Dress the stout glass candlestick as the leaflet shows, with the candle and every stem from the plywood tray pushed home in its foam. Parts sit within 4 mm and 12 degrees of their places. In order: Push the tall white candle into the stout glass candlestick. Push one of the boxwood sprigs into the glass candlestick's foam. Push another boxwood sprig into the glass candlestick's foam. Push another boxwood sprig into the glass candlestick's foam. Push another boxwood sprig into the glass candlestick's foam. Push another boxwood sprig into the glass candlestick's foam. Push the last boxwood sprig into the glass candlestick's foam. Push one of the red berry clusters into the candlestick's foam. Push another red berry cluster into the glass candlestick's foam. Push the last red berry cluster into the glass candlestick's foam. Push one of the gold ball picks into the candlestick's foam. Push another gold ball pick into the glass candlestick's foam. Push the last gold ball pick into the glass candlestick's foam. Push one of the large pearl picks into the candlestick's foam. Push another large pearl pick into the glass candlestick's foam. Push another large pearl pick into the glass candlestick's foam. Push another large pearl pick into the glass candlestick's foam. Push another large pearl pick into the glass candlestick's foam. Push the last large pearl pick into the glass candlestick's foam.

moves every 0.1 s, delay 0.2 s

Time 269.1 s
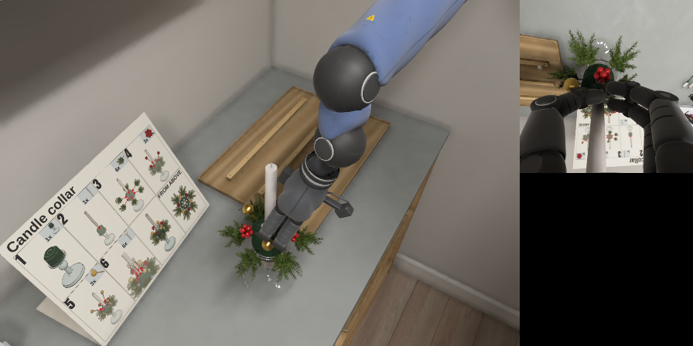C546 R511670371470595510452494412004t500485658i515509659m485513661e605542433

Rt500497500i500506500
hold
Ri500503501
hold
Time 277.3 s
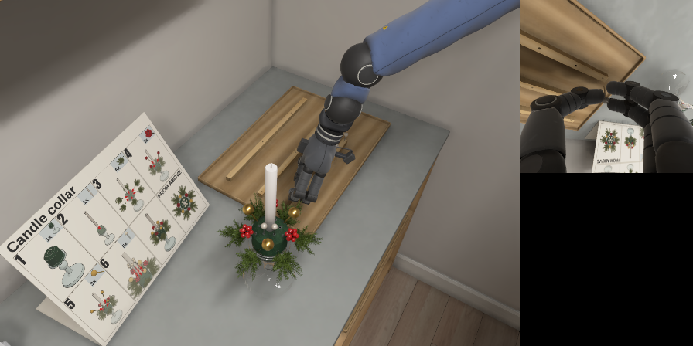C546 R526705423469595489493487401003t500486658i515509659m485512660e642558435

R510472493501499500500
R514470489501497499500
R519465484500493499500
R521460479500489499500
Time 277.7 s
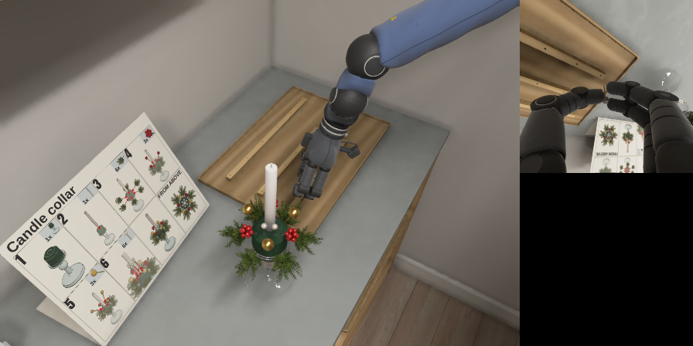C546 R529698421469595490494487401003t500486658i515509659m485512660e647555435

R521457474501485499500
R518456469502483499500e518481498
R513457464502481499500e508481498
R507460461502480499500e499484499
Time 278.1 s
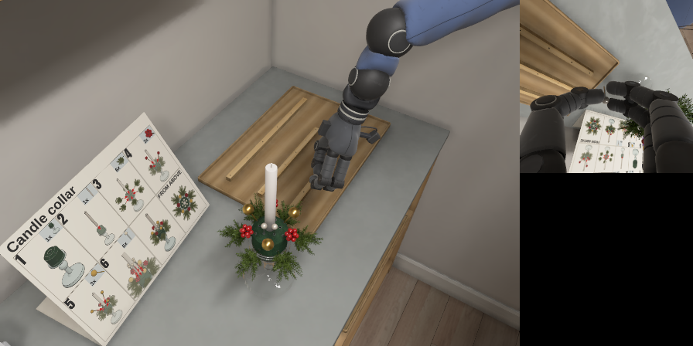C546 R537682413471595487508489401003t500486658i515509659m485512660e658550433

R498465458502480499500
R490469456503481499500
R481475458503483498500
R475484461502485498500e454488505
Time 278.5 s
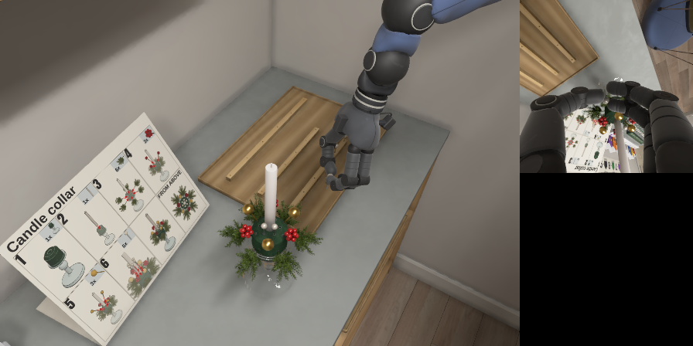C546 R540665397476595483535492407003t500486658i515509659m485512660e659542433

R470493467502488499500e450490503
R468501473502491500500e454495502
R470508482501494500500
R474513489
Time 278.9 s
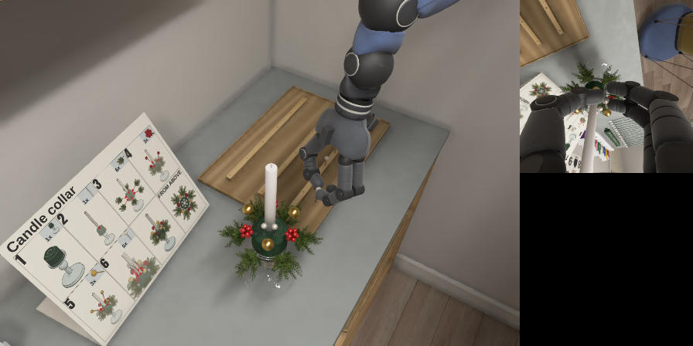C546 R530658382481597482554496416003t500486658i515509659m485512660e640537435

R479514495
R484513497
R491507498
R497501498
